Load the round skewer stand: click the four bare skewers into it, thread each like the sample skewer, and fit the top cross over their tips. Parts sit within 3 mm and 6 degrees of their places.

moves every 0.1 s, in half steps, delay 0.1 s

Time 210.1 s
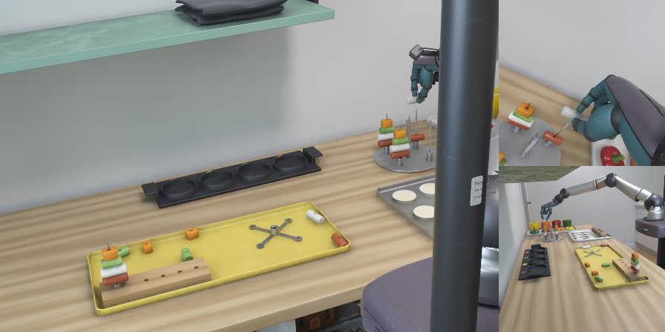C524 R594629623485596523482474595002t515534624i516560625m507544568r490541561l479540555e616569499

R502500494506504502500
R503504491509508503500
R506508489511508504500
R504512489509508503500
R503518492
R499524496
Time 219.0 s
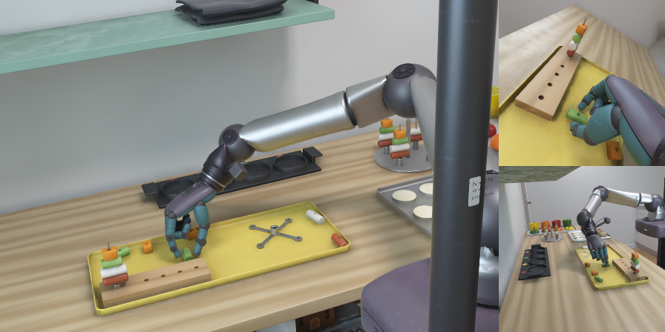C524 R452661514493597476405486472012t515528624i515566625m507544574r490540566l478539559e564590520

Rt500504500i500495500
hold
Rt500504500i500495500
Rt500503500i500497500
Rt500501500
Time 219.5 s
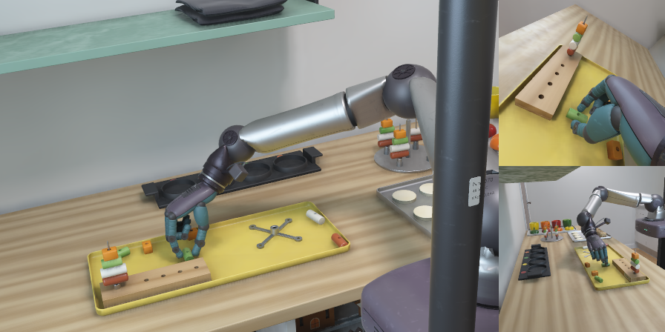C524 R452661514493597476405486472007t515531624i515562626m507544574r490540566l478539559e564590520

Rt500503499i501496499m500500498r500500498l501500499
Rm500500497r500500497l501500497
Rt500505499i501494499m500500497
Rm500500497r500501498
Ri500495499m500500497r499501498l500501498
hold
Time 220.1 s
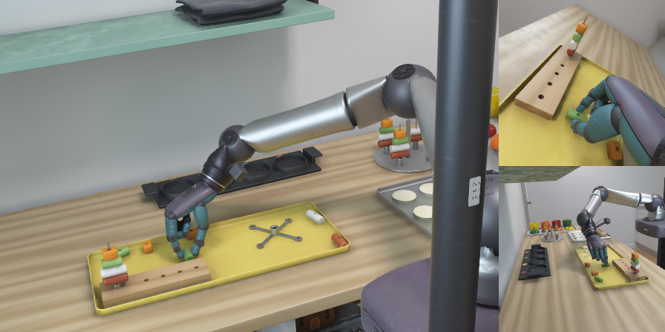C524 R452661514493597476405486472005t515531624i516560626m507544570r491540563l479539556e564590520

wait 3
R503500499
hold
hold
R504476499
R509450503500502500500
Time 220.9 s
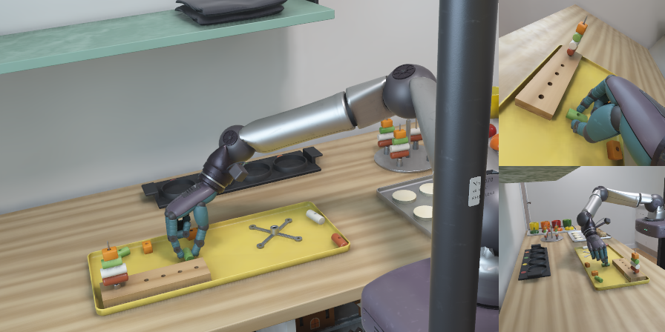C524 R452661514493597476405486472005t515531624i515560626m507544569r490541561l479540555e564590520

R531422521500510500500
R558412541500520500500
R586420563500528500500
R606434579500534500500
R618450587500538500500
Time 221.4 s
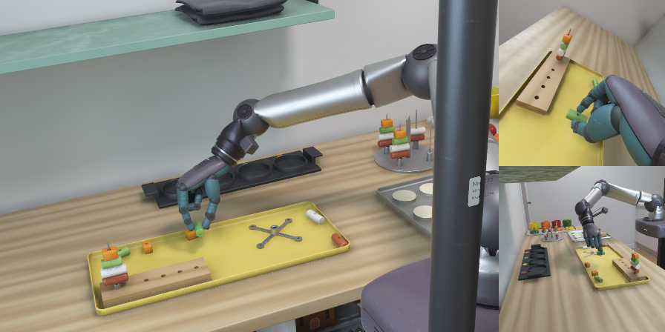C524 R461648521490597477403486482005t515532624i515560626m507544569r490541561l479540555e572581518

R624460589500540500500e614460469
R625466591500542500500e609466465
R625468591500542500500e601470463
R625470593500542500500
R625472591500542500500
